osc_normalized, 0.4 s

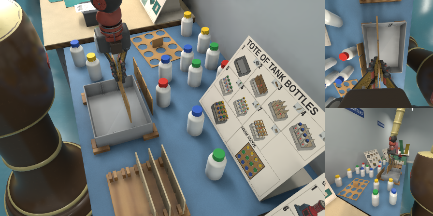R 415 -169 176, 1 5 -100, -100 2 -1, 3. Base. Camera 322 -855 777, 22 63 -75, 94 -34 0

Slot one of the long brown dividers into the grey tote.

[0.009, -0.025, -0.056, 0.008, 0.016, 0.023, 1.00, 0.000, 0.000, 0.000]
